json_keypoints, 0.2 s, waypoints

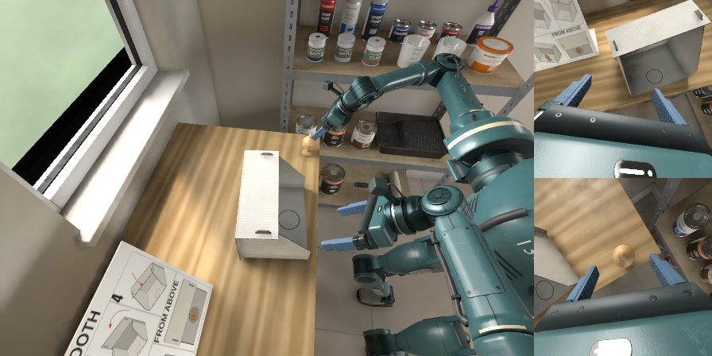R 405 -459 142, 43 -20 -88, -43 -90 0, 90. L 427 -18 256, 71 -16 -69, -45 -85 -27, 105. Base. Camera 570 245 783, 2 -60 -80, -100 -3 0
{"right": {"points": [353.4, -435.0, 248.0, 428.3, -409.7, 142.3, 381.3, -508.7, 142.2]}, "left": {"points": [342.3, 0.3, 338.8, 398.9, -71.2, 239.0, 455.4, 34.6, 273.0]}, "base": [0.0, 0.0, 0.000]}

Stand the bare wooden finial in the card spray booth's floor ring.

{"right": {"points": [358.4, -435.7, 228.0, 431.1, -414.9, 122.3, 388.4, -504.9, 122.2]}, "base": [0.1, -0.1, 0.000]}
